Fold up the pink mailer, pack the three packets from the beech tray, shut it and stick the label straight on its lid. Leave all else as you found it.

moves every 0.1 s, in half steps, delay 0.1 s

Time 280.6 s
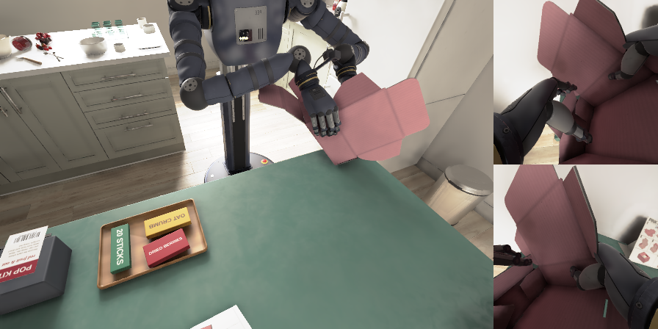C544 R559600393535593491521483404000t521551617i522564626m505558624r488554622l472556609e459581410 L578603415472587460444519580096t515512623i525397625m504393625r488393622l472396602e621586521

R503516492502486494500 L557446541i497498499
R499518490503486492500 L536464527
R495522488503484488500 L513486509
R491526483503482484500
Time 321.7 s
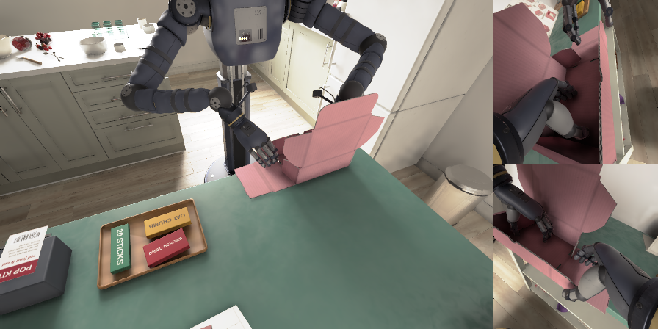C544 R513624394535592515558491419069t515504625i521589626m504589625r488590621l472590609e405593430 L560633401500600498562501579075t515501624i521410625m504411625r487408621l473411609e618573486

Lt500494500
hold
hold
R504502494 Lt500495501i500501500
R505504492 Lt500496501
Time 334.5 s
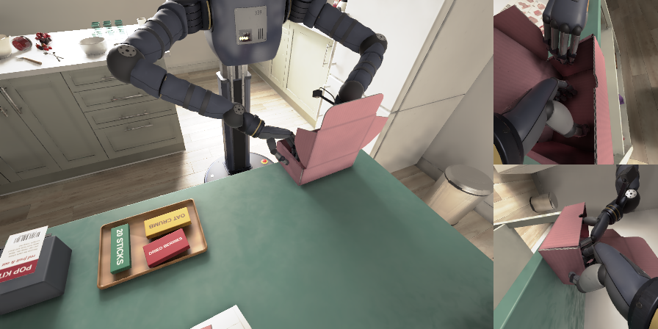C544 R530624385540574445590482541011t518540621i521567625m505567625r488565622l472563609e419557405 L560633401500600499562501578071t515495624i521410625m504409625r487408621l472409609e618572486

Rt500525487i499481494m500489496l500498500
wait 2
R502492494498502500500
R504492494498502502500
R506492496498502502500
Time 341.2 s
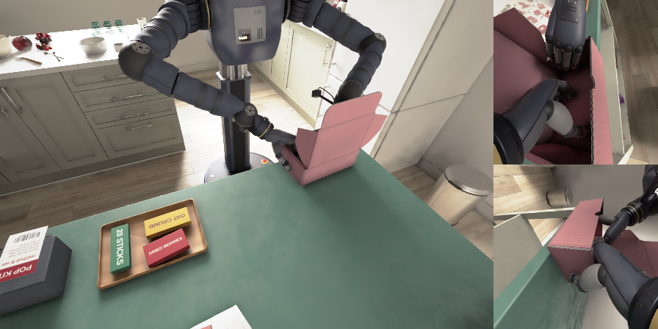C544 R533629383530573438590500543003t514539623i521557623m504557625r488558621l472558609e429555402 L560633402501600498562501578072t513496624i521409625m504410625r487408621l472409609e618573486

Re491554513
Re493556515
Re490560519
Re492564523
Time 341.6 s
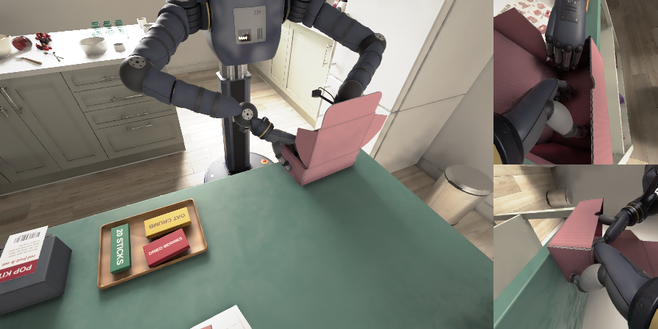C544 R533629383530573438590500543003t514539623i521557623m504557625r488558621l472558609e425564405 L560633402501600498562501578072t513496624i521409625m504410625r487408621l472409609e618573486

Re494564526
Re498566528
Re500564530
hold
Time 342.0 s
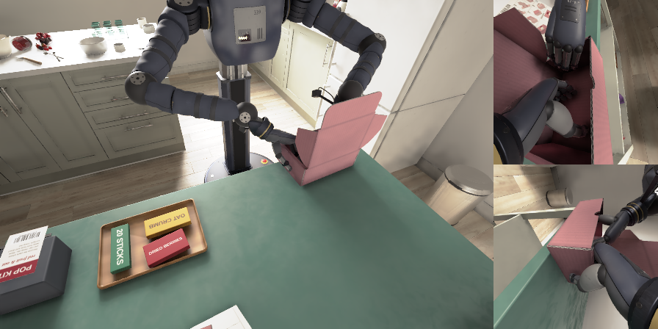C544 R533629383530573439590500543003t514539623i521557623m504557625r488558621l472558609e422577410 L560633402501600498562501578072t513496624i521409625m504410625r487408621l472409609e618573486

Re507520509
hold
hold
R507520490 L522504502502496502500
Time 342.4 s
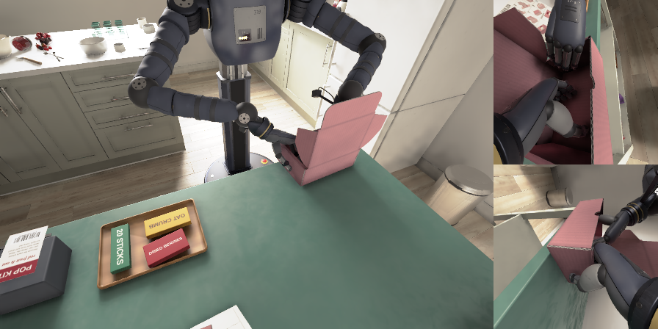C544 R533629383530573438590500543003t514539623i521557623m504557625r488558621l472558609e422581413 L560633402501600498562501578072t513496624i521409625m504410625r487408621l472409609e618573486

R507514490 L532474501502494502500
R507506492 L524434498500498504500t501501500i500500501e521460512
R502500496 L506408502500506502500i500499500
R497500492502496500500 L496420504t500501500
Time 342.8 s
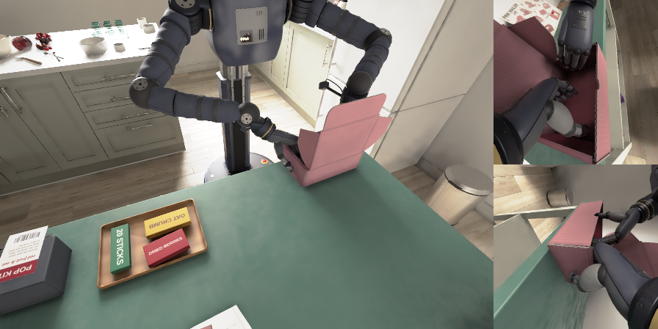C544 R534629382529574439590500543003t515540623i521558624m504558625r488558621l473558609e422581412 L565624402500600499561501579071t515496624i521409626m504410625r487408621l472409609e621568488

R497502492t503528486i499486494m501489495r500496499 L496462502500504500500
R498502496 L500494498
hold
R502502500
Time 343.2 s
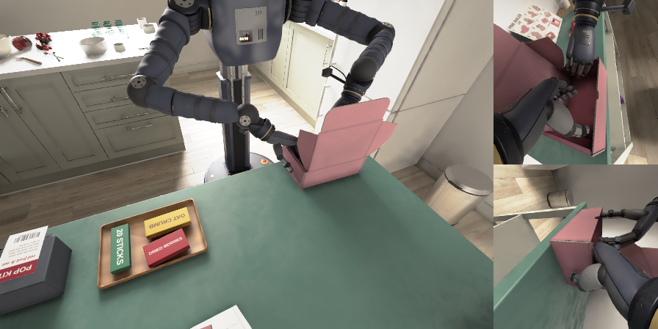C544 R534629381530574440589500545003t516541622i520560624m504558625r488557621l473557609e422579411 L564616402500600499563501578072t515497624i521409625m504410625r487408621l472409609e622564488

hold
R498500500i500484493l499499500 L498498500
R497500492500496500500 L500480502500502500500
R495500482500492500500 L502452504500504500500t500499500i500502500m500502500r500502500l500502501
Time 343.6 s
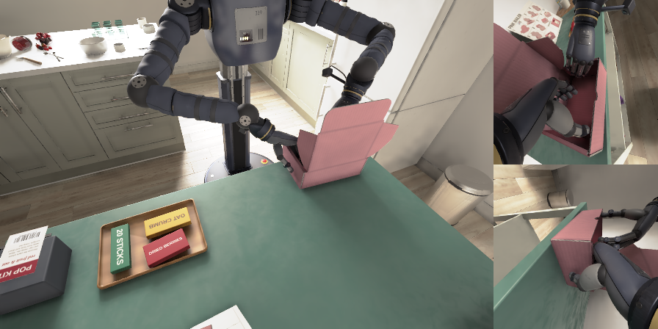C544 R534629381530574440589500545003t516541622i520560624m504558625r488557621l472557609e422579412 L564615402500600500563500577072t515497624i521409625m504410625r487408621l472409609e622564488

R494500469500490500500t501526487i500483493r500497499l501499500 L512454505492508493500t500495500i500503500r500504500
R493500461500488500500 L522474506481512482500t500499500i500501500m500501500r500501500l500501500
R496500470 L532486504476512478500t500494500i500504500m500502500r500502500
R501500488500498498500 L534490505476512476500t501482499i500510500m500506500r500502500
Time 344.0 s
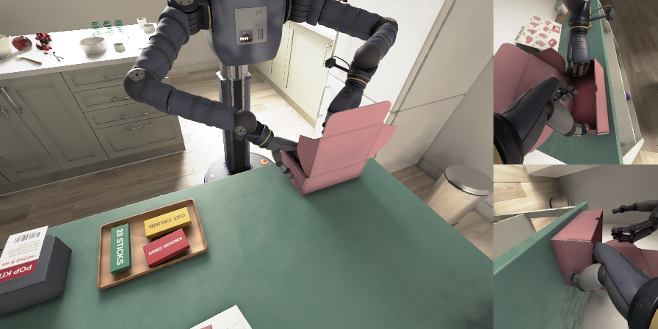C544 R532629373534574443585501552003t516541622i520560624m504558625r488557621l473556609e423573409 L568607403508599490569502573068t515494624i521411625m504411625r487411621l473411609e624560490

Rt500526487 L534490505476512476500t500499500i500501500m500501500
Rt500524488i500484493 L532490504474512476500i500498500m500499500
R498500502500500500500t500526487i500483493r501496499 L532492506474512476500m500498500
L534492507476512476500
